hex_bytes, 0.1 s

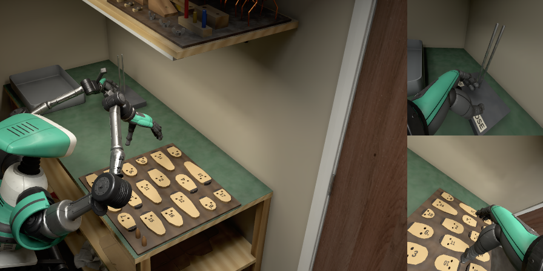R -197 1001 1458, 0 100 0, 86 0 51, 96, tips 15 -12 123, 21 106 124, 4 106 125, -13 107 122, -28 104 102. L -400 1150 2101, 70 63 34, 39 6 -92, 42, tips 15 -18 124, 24 -75 125, 6 -75 125, -10 -41 66, -22 -39 60. Base. Camera 1248, 2 56 83, 100 -3 0

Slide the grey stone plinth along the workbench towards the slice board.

8008008008008008000008008008008008008008008008008008008008008008007D17837F084B83A78A8F1800800800800800800800800800800800800800800800800800800
